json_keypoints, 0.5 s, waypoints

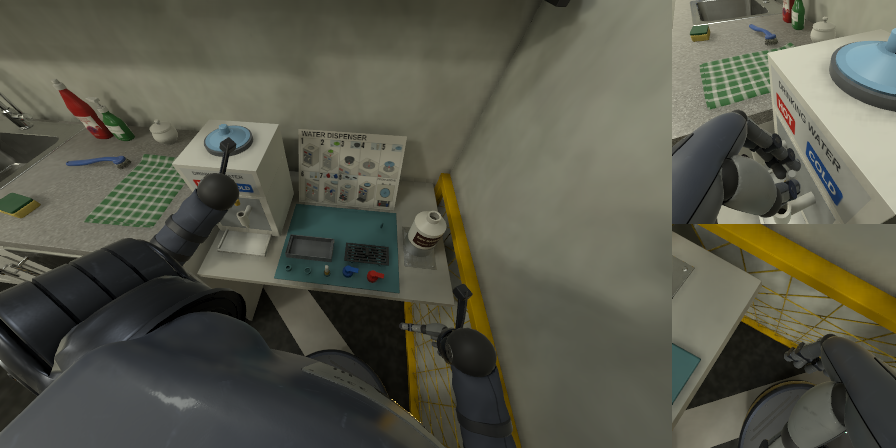R 326 -104 121, 6 58 -81, 36 -77 -53, 96, tips 15 -12 123, 21 106 124, 4 106 125, -13 107 122, -28 104 102. L 373 515 289, 55 14 -82, 26 -97 1, 5, tips 15 -35 124, 25 -54 126, 6 -55 125, -10 -42 60, -22 -40 55. Base. Head 28 54. Camera 115 34 764, 52 28 -81, 47 -88 0
{"right": {"points": [319.7, -174.3, 217.9, 305.4, -59.7, 151.4, 347.4, -148.8, 90.0], "thumb": [15.0, -12.0, 123.1], "index": [21.1, 105.6, 124.2], "middle": [4.0, 106.3, 125.3], "ring": [-12.5, 106.7, 121.6], "little": [-28.1, 104.4, 102.2]}, "left": {"points": [307.3, 498.0, 387.8, 376.4, 502.7, 289.0, 369.9, 527.1, 288.9], "thumb": [14.6, -34.5, 124.4], "index": [24.7, -54.5, 126.5], "middle": [5.9, -55.0, 124.9], "ring": [-10.0, -41.7, 59.7], "little": [-21.8, -40.0, 54.5]}, "base": [0.0, 0.0, 0.000], "head": [0.489, 0.944]}

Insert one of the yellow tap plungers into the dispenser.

{"right": {"points": [319.3, -174.3, 217.8, 305.1, -59.8, 151.2, 347.0, -148.9, 89.9]}, "left": {"points": [263.9, 580.2, 377.8, 329.4, 595.1, 277.9, 322.1, 613.7, 277.9], "thumb": [16.4, -41.2, 122.6], "index": [22.8, -47.8, 124.2], "middle": [6.7, -54.5, 124.8], "ring": [-10.0, -41.9, 59.6], "little": [-21.2, -40.5, 54.0]}, "head": [0.487, 0.944]}
